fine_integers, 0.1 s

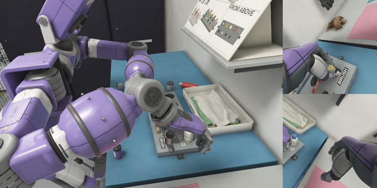R 460 -379 178, 0 0 -100, 100 4 0, 63, tips 15 8 124, 21 86 125, 4 85 125, -12 86 122. L 449 -209 68, 6 2 -100, -83 55 -4, 10, tips 15 -31 125, 24 -58 126, 7 -56 125, -10 -43 56. Base. Camera 326 -762 597, 6 85 -52, 99 -12 -8
46021,-37900,17760,-21779,-22641,49,6251,1533,797,12417,2095,8557,12512,417,8538,12509,-1250,8594,12169,44896,-20862,6821,-14575,27066,-153,1049,1509,-3142,12454,2355,-5756,12560,663,-5625,12514,-990,-4301,5552,0,0,0

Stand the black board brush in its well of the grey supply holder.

46029,-37895,17749,-21779,-22641,48,6255,1538,804,12419,2091,8574,12512,420,8554,12512,-1246,8640,12167,44895,-20864,6321,-14580,27072,-163,0,1682,-4362,12131,2164,-4839,12238,635,-5160,12301,-986,-4257,5580,-6,8,0
